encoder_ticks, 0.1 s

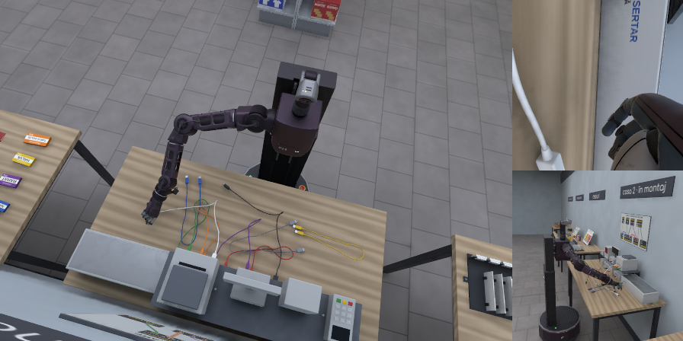R joints 29 77 -58 78 4 -20 33, 491 -571 839, 27 -68 -68, 95 32 5, 35, tips 13 6 93, 13 71 93, 6 36 63, -8 33 56, -18 33 50. Torso joints 659. Base. Camera 800 -71 2210, -43 -4 -90, -22 97 6
2380,2925,1392,2939,2093,1817,2423,35,13,6,93,13,71,93,6,36,63,-8,33,56,-18,33,50,659,0,0,2048

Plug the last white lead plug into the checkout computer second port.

2206,2966,1517,2987,1882,1822,2660,34,13,7,93,13,71,93,6,36,62,-8,33,56,-18,33,50,659,0,0,2048
